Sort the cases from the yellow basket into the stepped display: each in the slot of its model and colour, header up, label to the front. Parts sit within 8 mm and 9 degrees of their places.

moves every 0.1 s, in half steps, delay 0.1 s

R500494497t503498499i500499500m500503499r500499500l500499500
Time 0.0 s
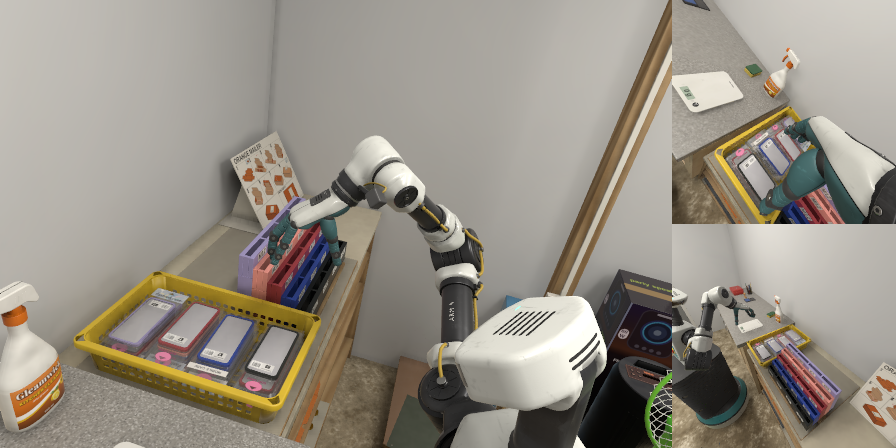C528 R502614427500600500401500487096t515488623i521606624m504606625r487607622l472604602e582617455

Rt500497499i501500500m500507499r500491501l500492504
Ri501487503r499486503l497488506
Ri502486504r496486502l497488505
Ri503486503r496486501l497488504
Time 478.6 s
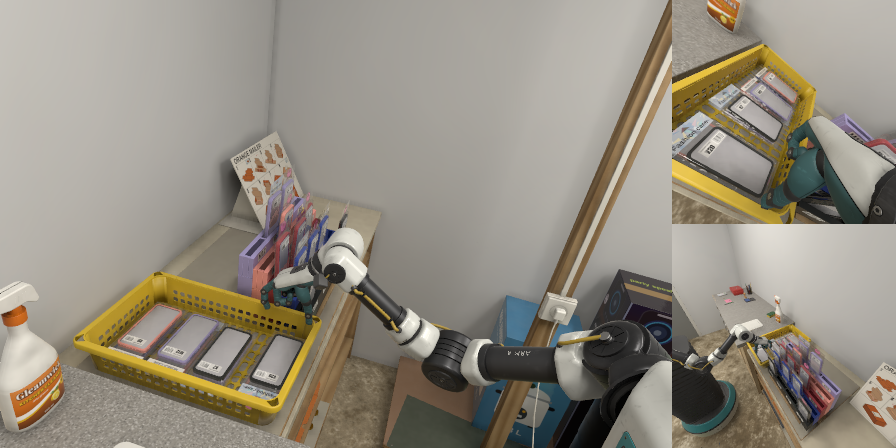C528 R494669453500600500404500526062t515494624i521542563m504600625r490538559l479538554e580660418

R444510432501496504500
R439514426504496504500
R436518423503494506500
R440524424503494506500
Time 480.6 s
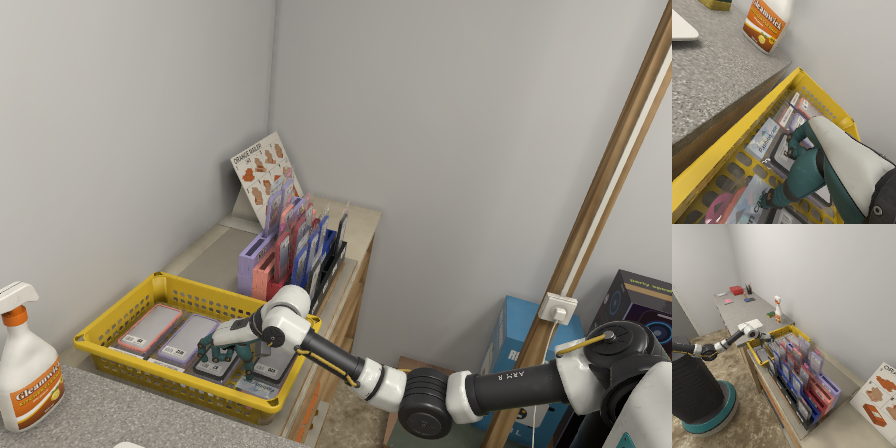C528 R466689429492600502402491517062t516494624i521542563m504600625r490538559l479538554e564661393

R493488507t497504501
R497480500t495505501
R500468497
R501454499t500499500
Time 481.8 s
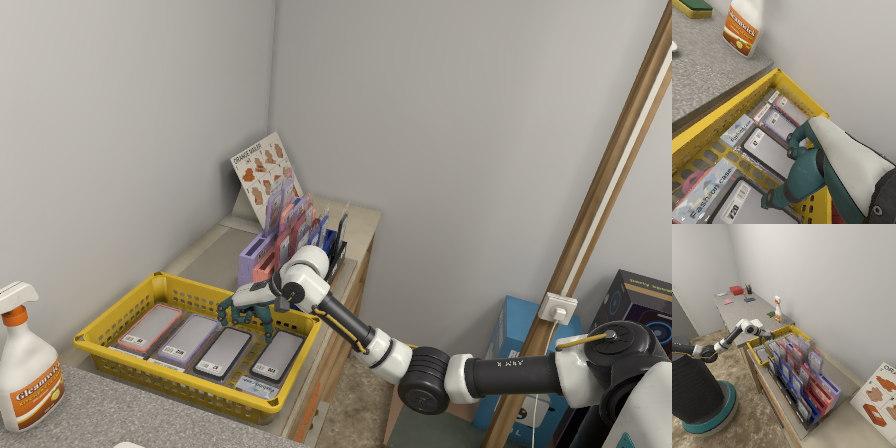C528 R476671441494600502402494521062t515494624i521542563m504600625r490538559l479538554e567658404

R570484558497506494500
R562484552497506494500
R553488541499504496500
R539490529500504497500
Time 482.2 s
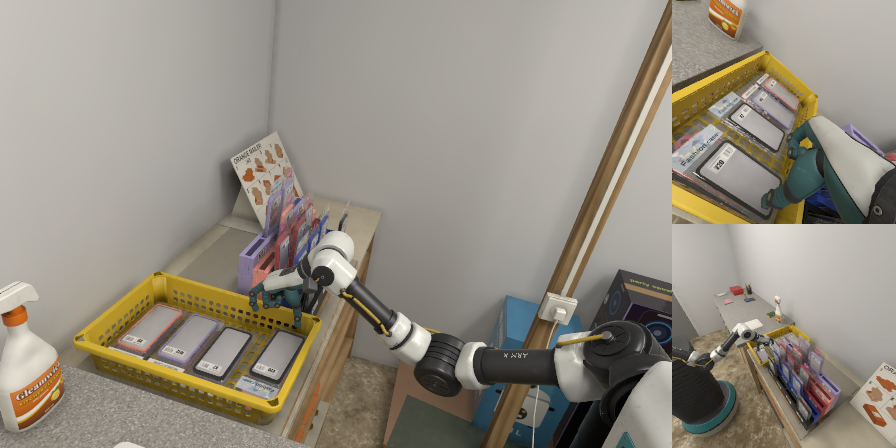C528 R490669453498600500403498525062t515494624i521542563m504600625r490538559l479538554e577659417

R523494517500502497500
hold
R501496499
hold
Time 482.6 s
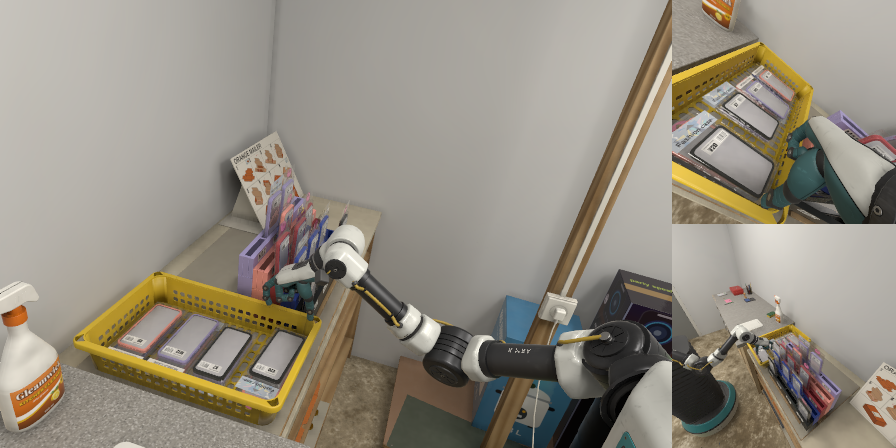C528 R496668458500600500404500527062t515494624i521542563m504600625r490538559l479538554e582658421

hold
R495498480
R487500458501500499500
R477504435504498499500
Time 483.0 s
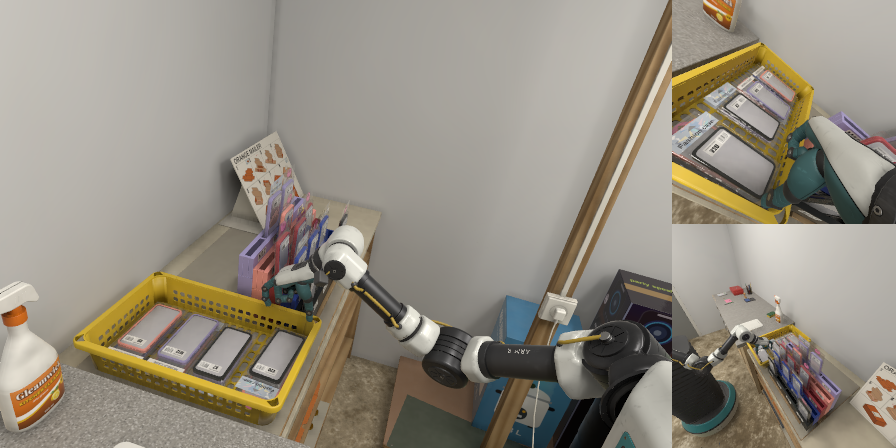C528 R495668456500600500404500527062t515494624i521542563m504600625r490538559l479538554e581658421

R470506422504496499500
R464514409504496499500
R463522407507496499500
R472540421509494498500
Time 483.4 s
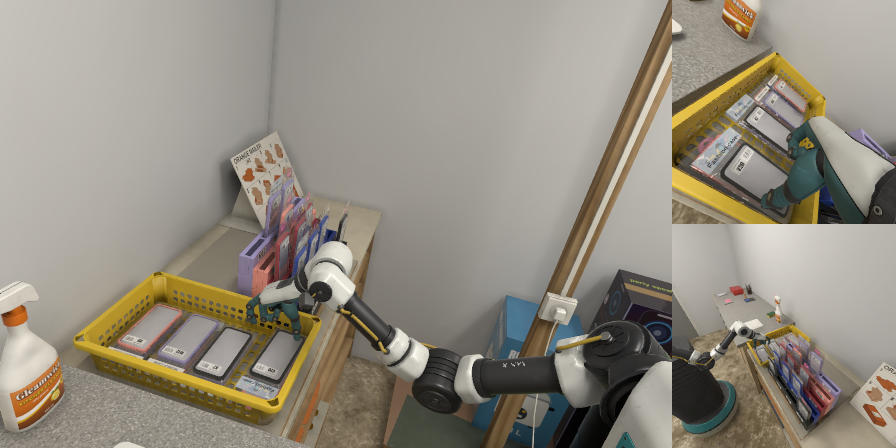C528 R488671440501600503403500525062t515494624i521542563m504600625r490538559l479538554e575663409

R482556444
R490560471504498499500
R499554490
R504542496
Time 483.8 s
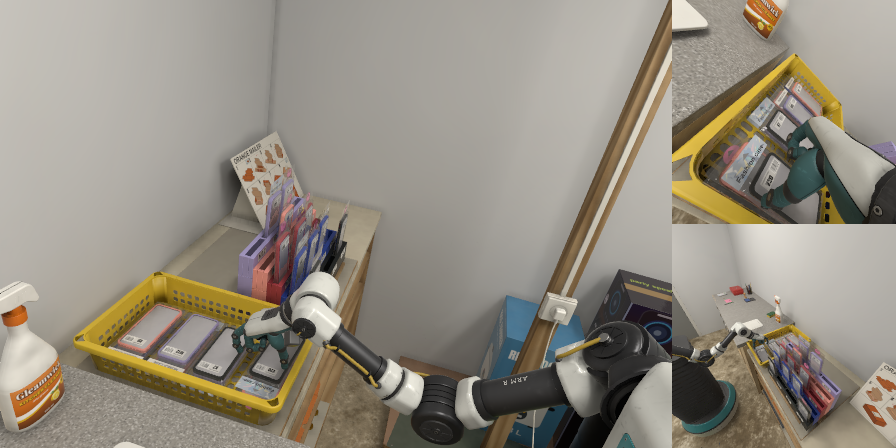C528 R484682431502600507403500522062t515494624i521542563m504600625r490538559l479538554e573668396

R507532496
R507520496
R506512497
R499504499
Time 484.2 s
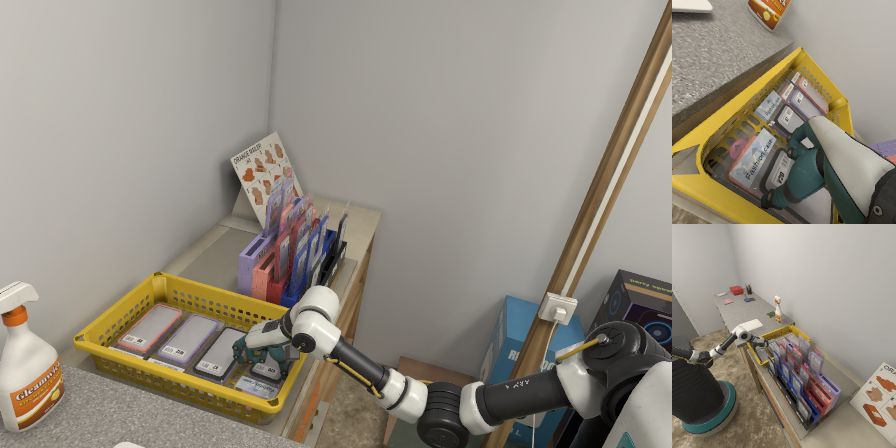C528 R485689430502600507403500522062t515494624i521542563m504600625r490538559l479538554e576671395

R490500501
R486496502
R484496503t500501501
R487496504t500502501
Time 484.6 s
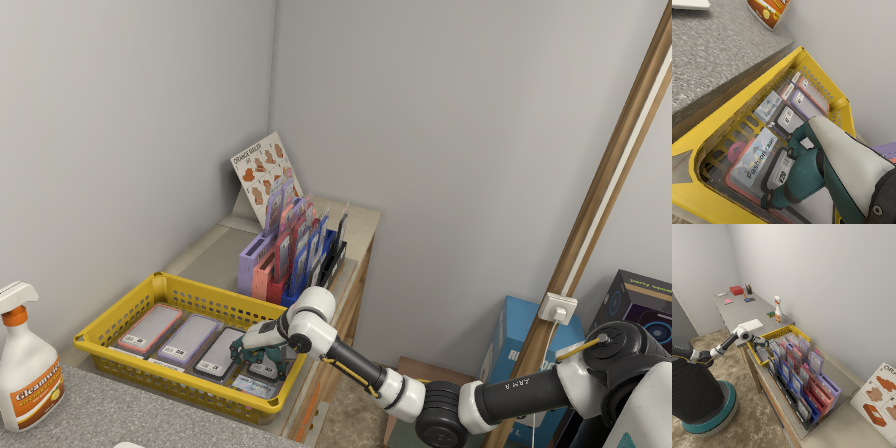C528 R483690431502600507403500522063t515493624i521542563m504600625r490538559l479538554e574670394

R487496504t499503501
Rt499504501
R499494499
R503486497t500502500
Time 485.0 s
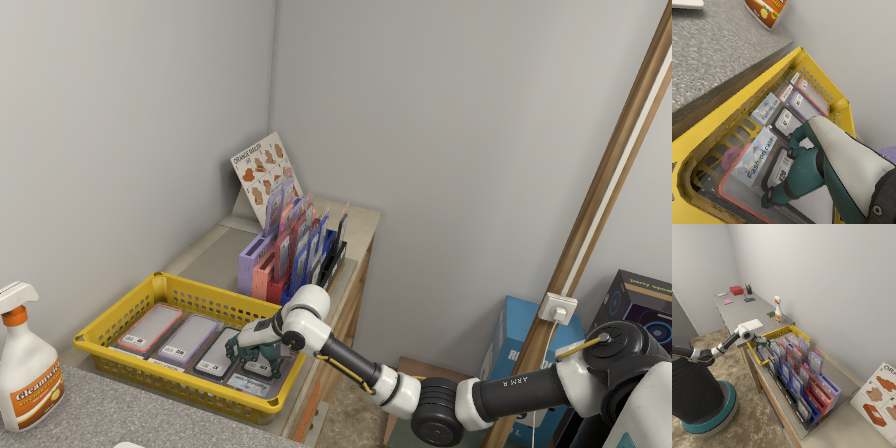C528 R481690432502600507403500522061t515495625i521542563m504600625r490538559l479538554e572668395

R503474497t500499499
R503448497
R503428500
R510420518499500501500
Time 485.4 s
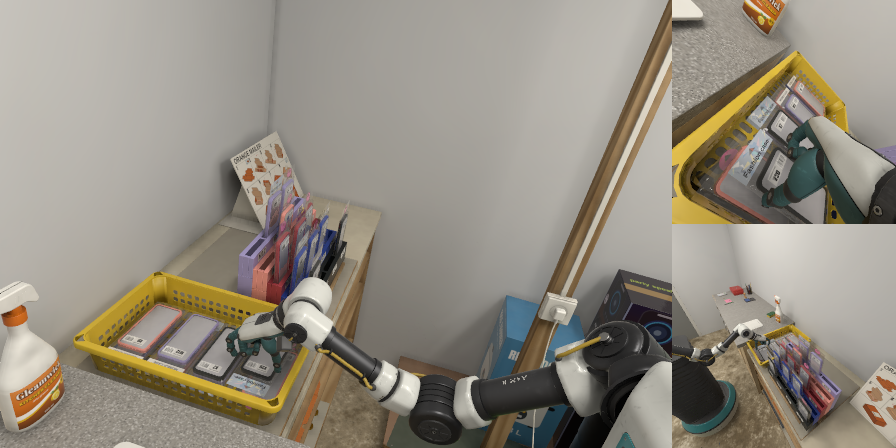C528 R481683432502600507403500522061t515495624i521542563m504600625r490538559l479538554e571667395

R519430539497502500500
R530450570496504501500
R537466590493504501500
R541480594493504501500
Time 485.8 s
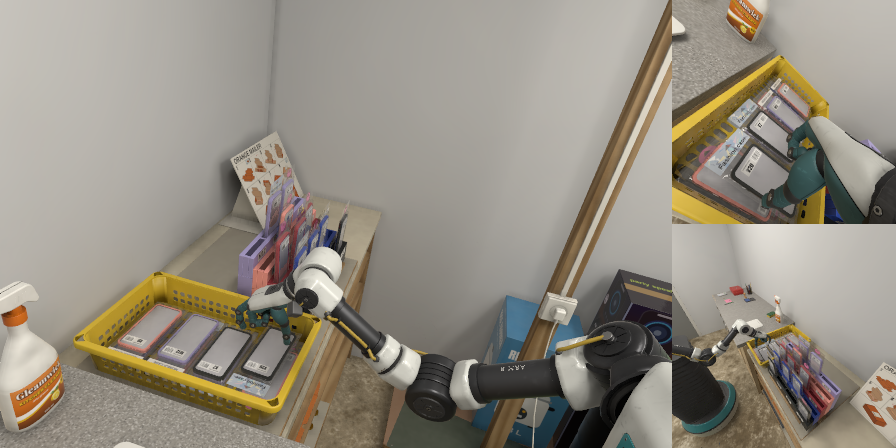C528 R485671442501600505403500524062t514494624i521542563m504600625r490538559l479538554e570662403

R539480586494504503500
R532484568496504501500
R524486551
R514490528499502501500
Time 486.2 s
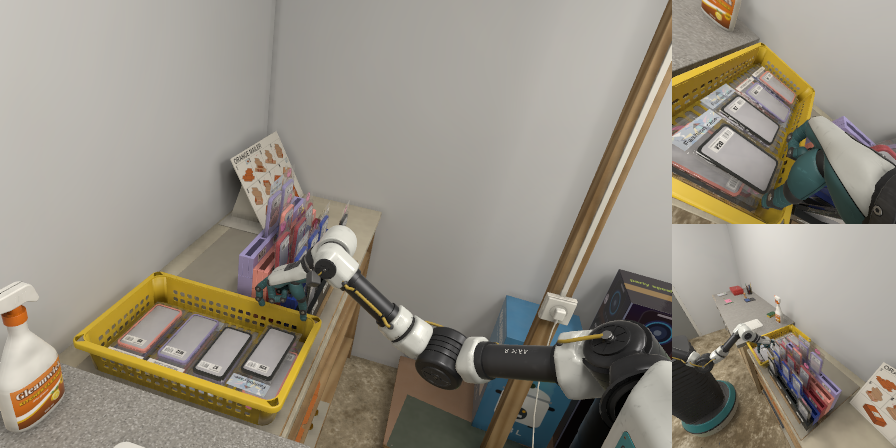C528 R492668459501600501404500526062t514494624i521542563m504600625r490538559l479538554e577657418

hold
hold
hold
Rt500511500m500505500
R501496499
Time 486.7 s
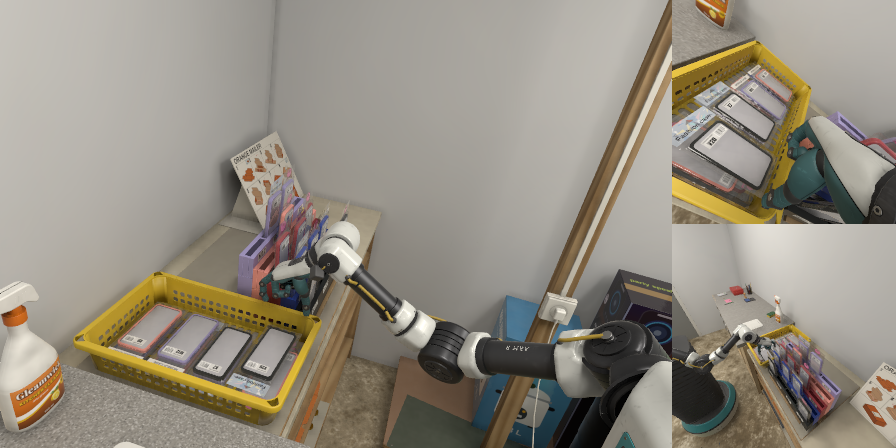C528 R493668461500600500404500527062t514494624i521542563m504600625r490538559l479538554e579656421

Rt500510500
Rt501507500m500503500
hold
Rt500503500
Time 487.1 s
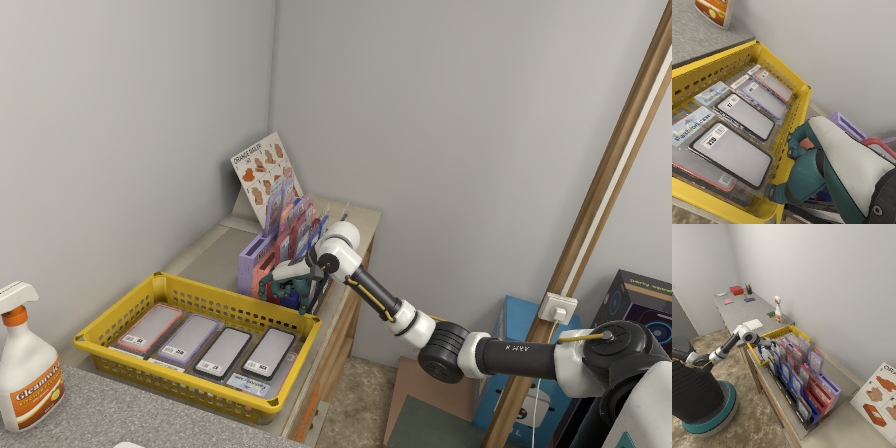C528 R493668461500600500404500527052t515506624i521542563m504605625r490538559l479538554e579656421

hold
hold
hold
R497498479
R491500457500498500500
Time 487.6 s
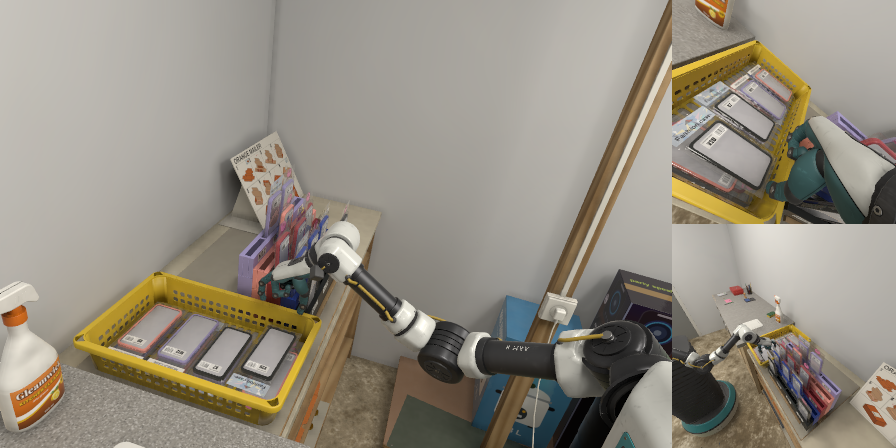C528 R493668461500600500404500527050t515509624i521542563m504606625r490538559l479538554e579656421

R485502433
R481504418500498500500
R477508405500498500500
R476510398500496500500
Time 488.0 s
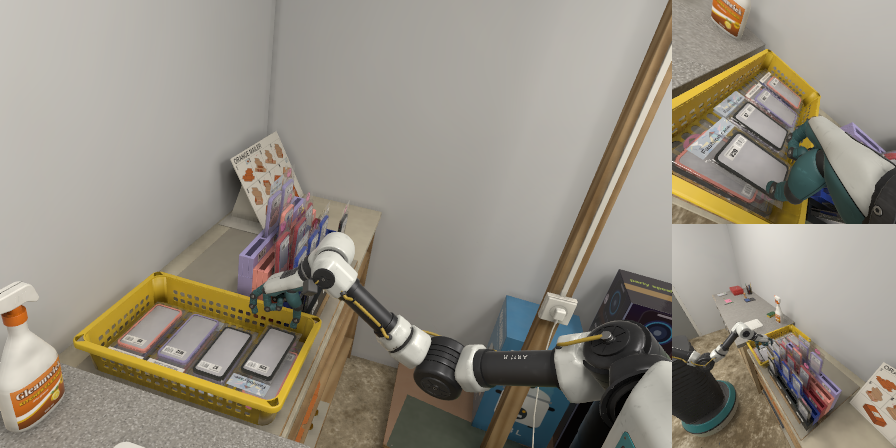C528 R490669448500600500403500526050t515509624i521542563m504606625r490538559l479538554e576660414

R475516394500494500500
R477526400500494500500
R483546427500496500500
R490564456
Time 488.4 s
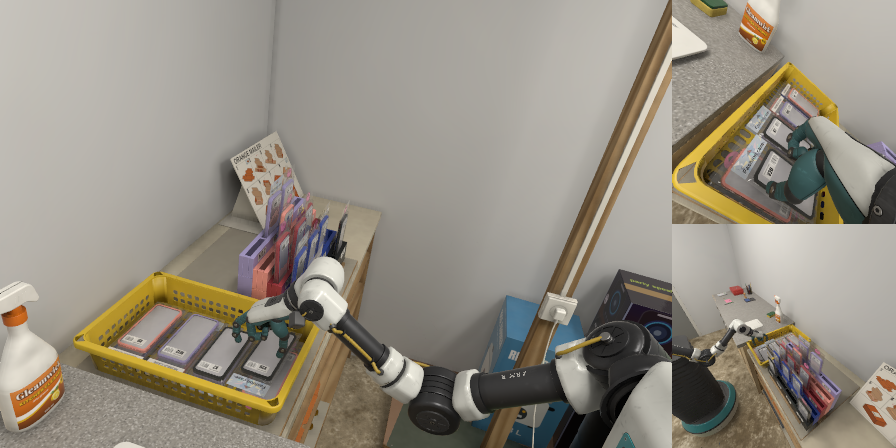C528 R484674427500600500403500523050t515509624i521542563m504606625r490538559l479538554e571666399

R497568481
R502558493
R501538499
R501524499
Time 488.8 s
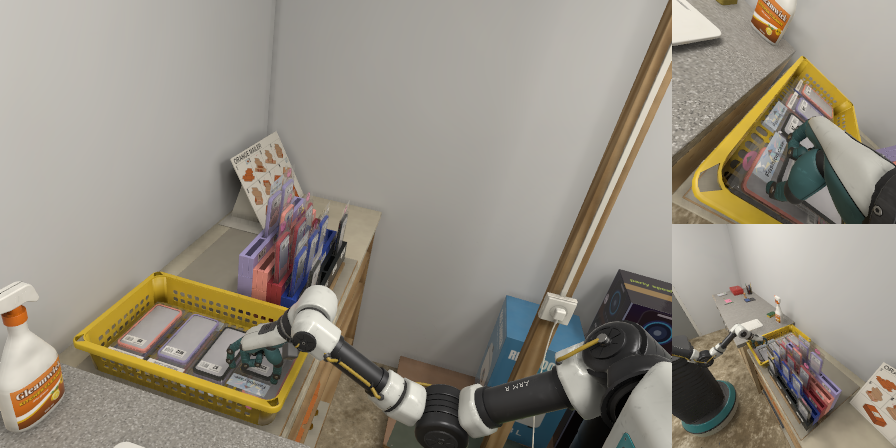C528 R483687424500600500402500522050t515509624i521542563m504606625r490538559l479538554e574671392

R500512497
R502506496
hold
R501498499
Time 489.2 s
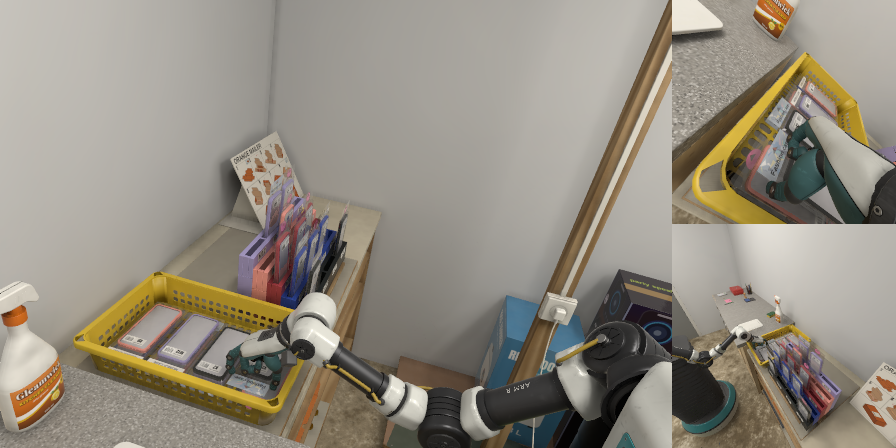C528 R483691424500600500402500522050t515509624i521542563m504606625r490538559l479538554e575672392

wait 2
Rm500500501
Rt500506500m500491501
Rm500489501
Rt500509500m500489501
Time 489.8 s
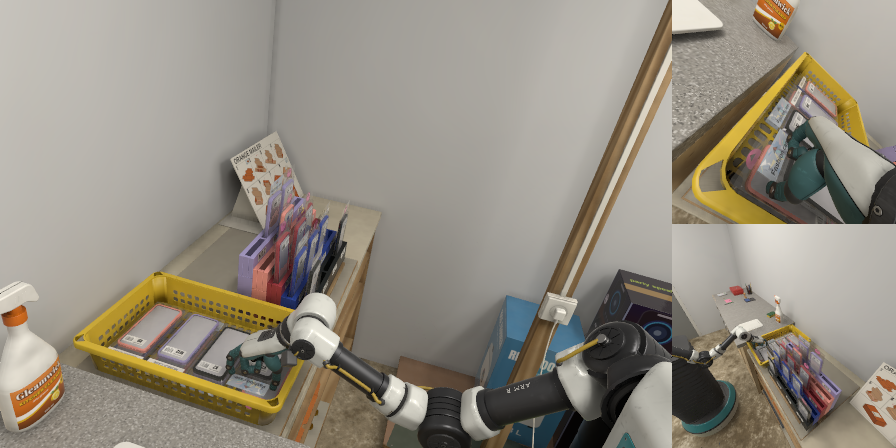C528 R483691424500600500402500522050t515509624i521542563m504606626r490538559l479538554e575672392

Rt500511500m499489501
Rt501513499m499489500
Rt501512499m500489500
hold
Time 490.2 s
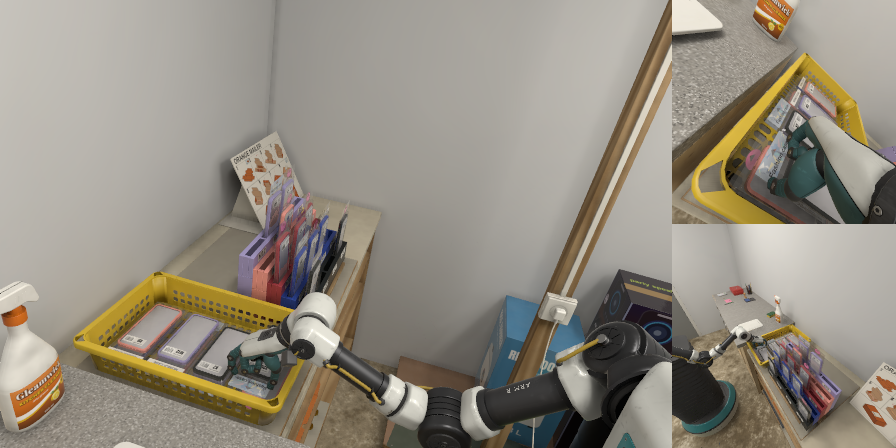C528 R483690424499600500402499522042t515514625i521542563m503600626r490538559l479538554e575672392

hold
hold
hold
R501490499496500501500
R503480500490500504500
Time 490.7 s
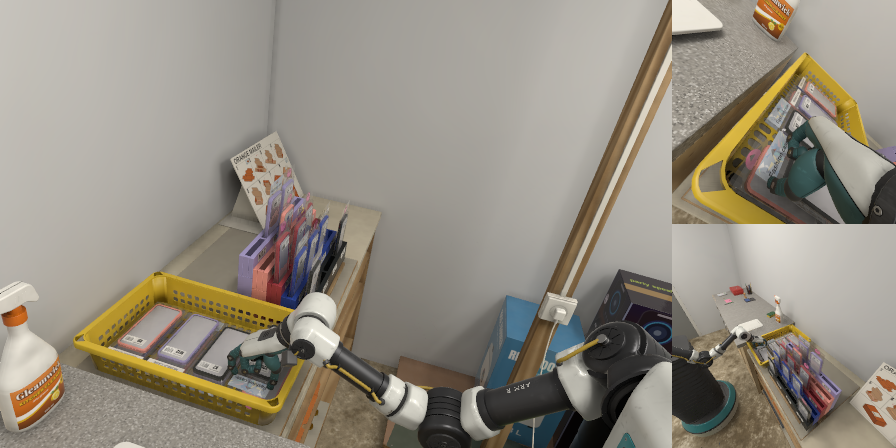C528 R483690424500600500402500522041t515515625i521542563m503600626r490538559l479538554e575672392

R501466499481500506500
R499456496477502507500
R495452491474504510500
R490454482474504510500
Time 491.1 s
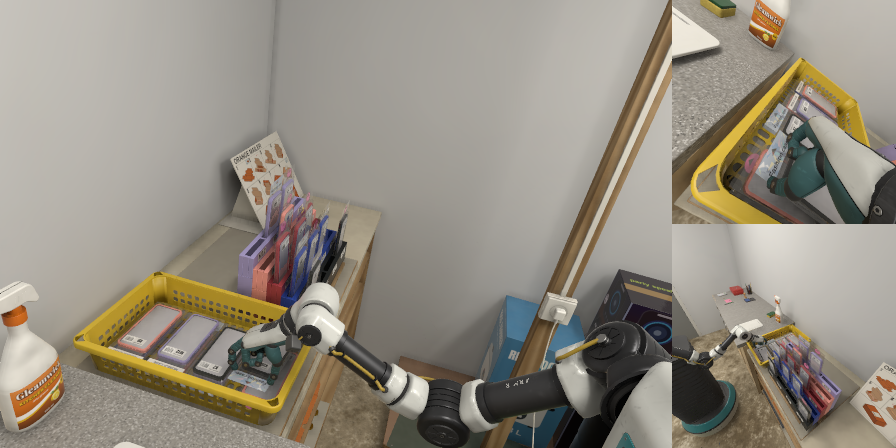C528 R483685424496599489403499523041t516515625i521542563m503600626r490538559l479538554e576670397

R488460468475504509500
R484470455481504506500
R486486451493504504500
R488498454503502500500
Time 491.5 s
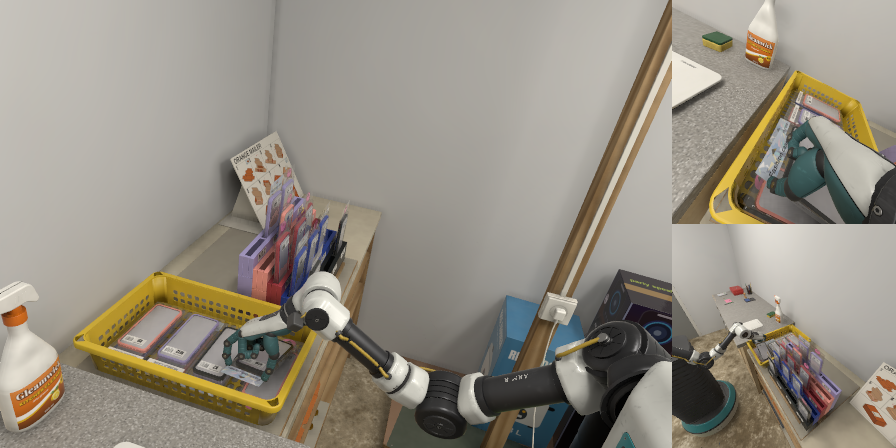C528 R480678418490596473403497526041t516515625i521542563m503600626r490538559l479538554e575669399

R495504470
R498500489
R501498499501500499500
hold
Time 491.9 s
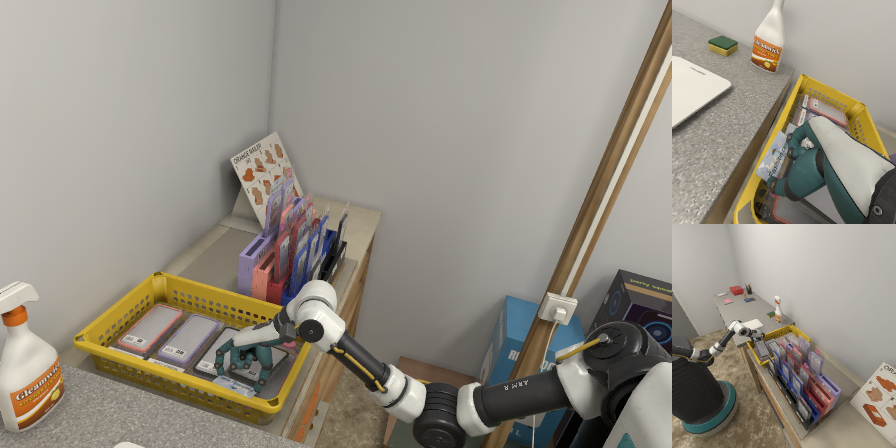C528 R478678412490596474404497527041t516515625i521542563m503600626r490538559l479538554e573670393

hold
Rt500486499m500511498
Rt500483499
Rt501483499
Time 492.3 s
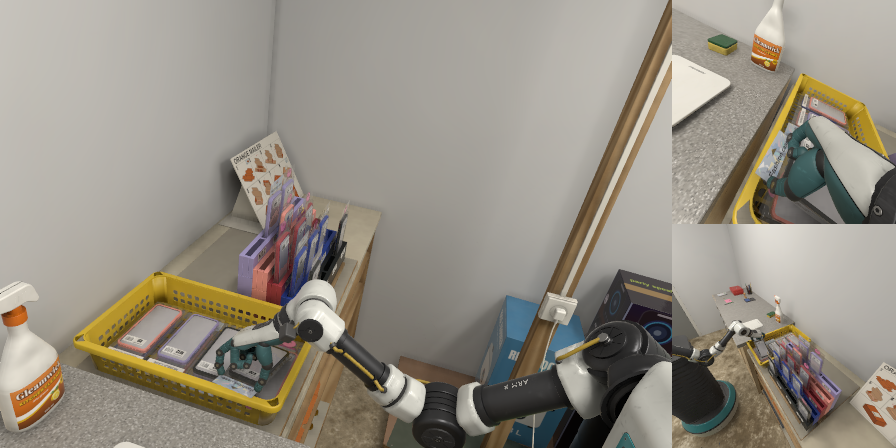C528 R478679412490596475404497527042t516514625i521542563m503600626r490538559l479538554e573670392

R501496499t500490499m500507499
Rt499501500
Rt499506500m501503500
Rt499507501m501502500
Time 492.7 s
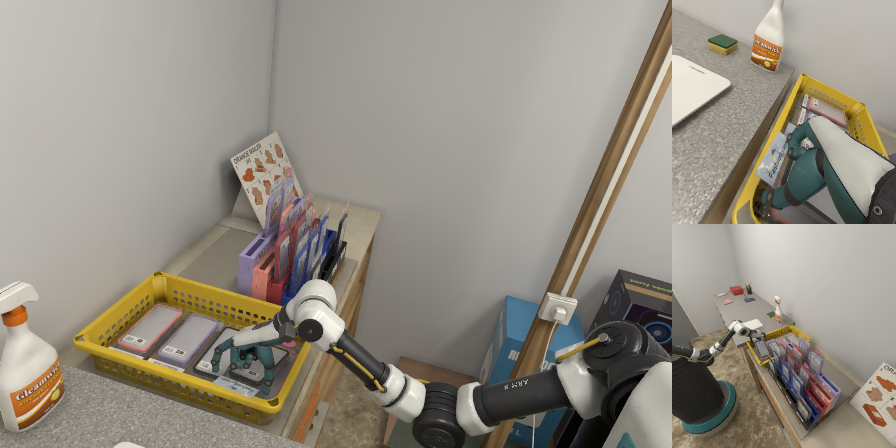C528 R478678412490596475404497527065t516498624i521542563m503613624r490538559l479538554e573669393

hold
hold
Rt500501500
hold
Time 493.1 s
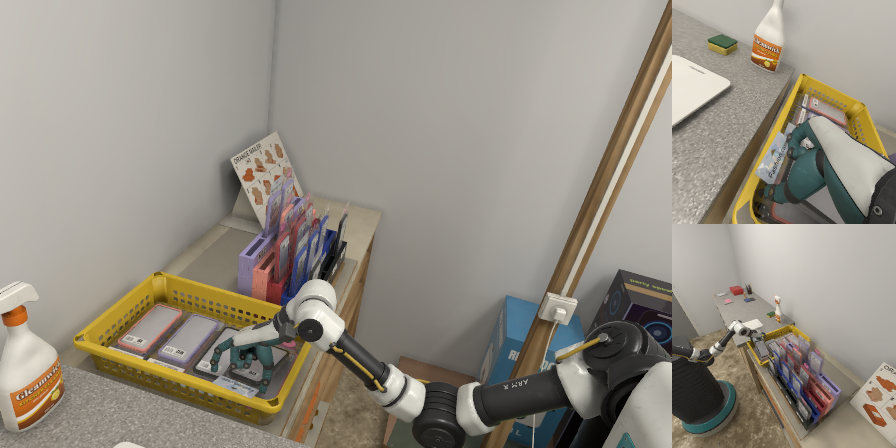C528 R478678412490596475404497527058t515505625i521542563m504615624r490538559l479538554e573669393

hold
R500498494506500497500
R500498492510500496500
R501500489516498494500
R501500489519498494500
R501500489522500494500
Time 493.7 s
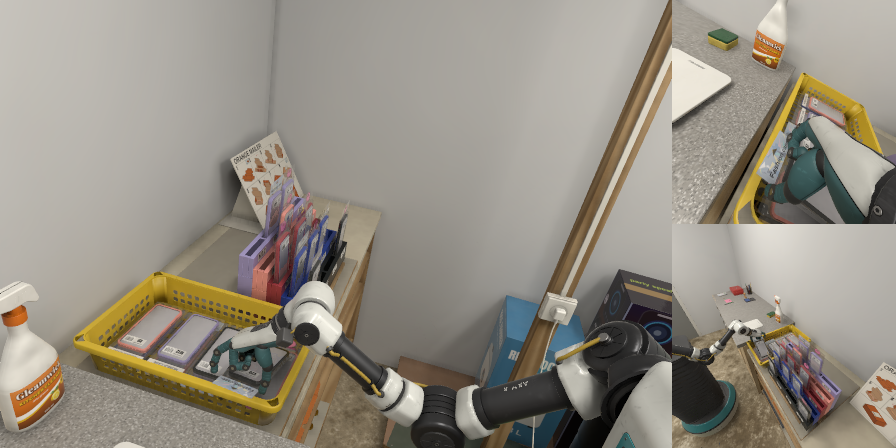C528 R478679411493598480404498526058t515505625i521542563m504615624r490538559l479538554e571669389

R501500489520500493500
R501500489520500493500
R501502489519498494500
R500512492513498496500
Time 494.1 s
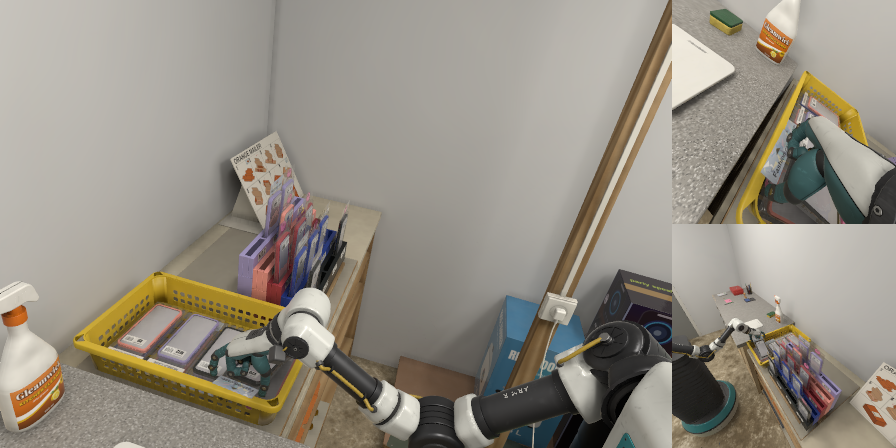C528 R478680410498600494403499526058t515505625i521542563m504615624r490538559l479538554e568669382

R500522494506500497500
R501518499
hold
hold
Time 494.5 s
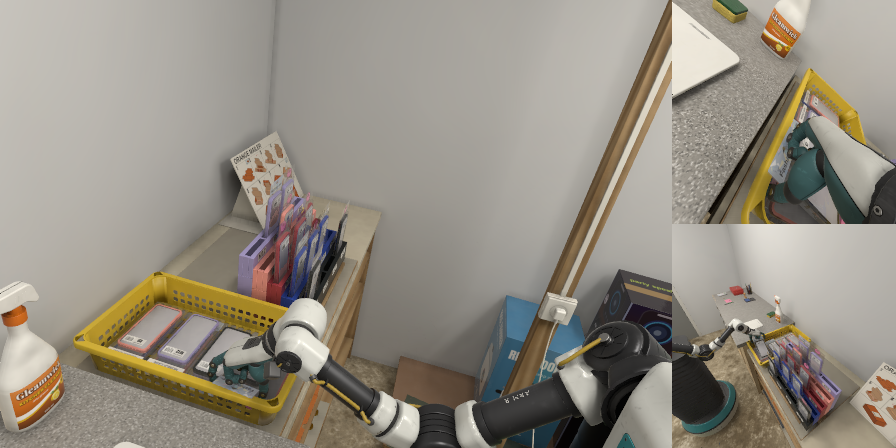C528 R478684409500600500403500525058t515505625i521542563m504615624r490538559l479538554e568669379

hold
Rt500511500m500491502
hold
Rm500491502
Rm500491501
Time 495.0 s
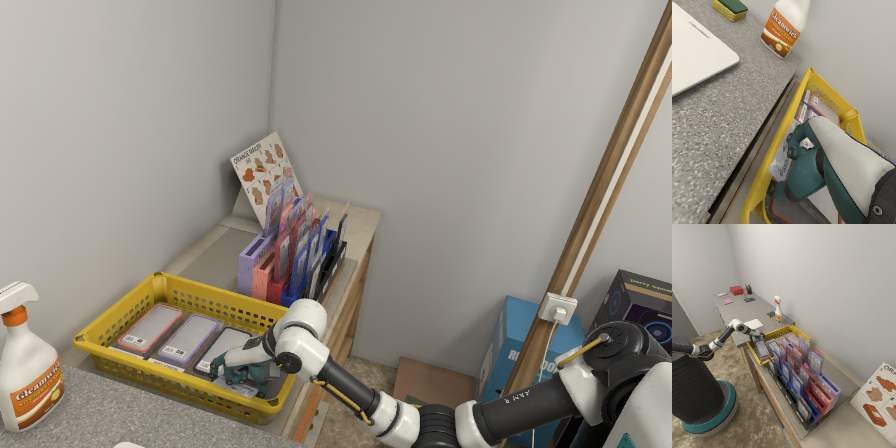C528 R478684410500600500403500525048t515512625i521542563m504608625r490538559l479538554e569670379

Rt500505499m499491501
Rt500507499
Rt499509499
Rt499509499
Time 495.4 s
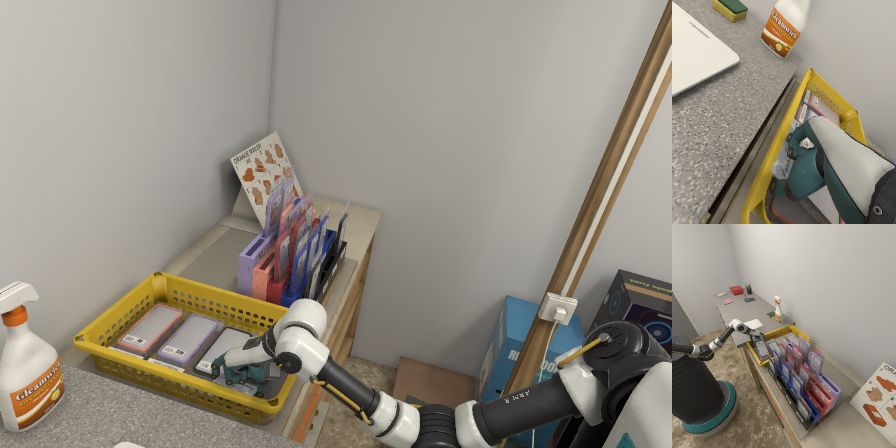C528 R478684410500600500403500525043t515515624i521542563m503603626r490538559l479538554e569670379

Rt499509500
hold
hold
hold
R501490499499500501500
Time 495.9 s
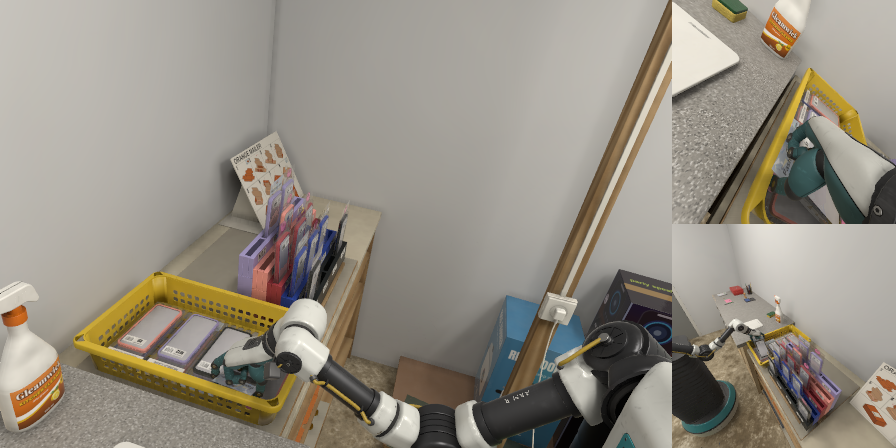C528 R478684410500600500403500525041t515517624i521542563m503605625r490538559l479538554e569670379

R503484500496500501500
R504474504491500502500
R504468507487500506500
R505462512480500510500
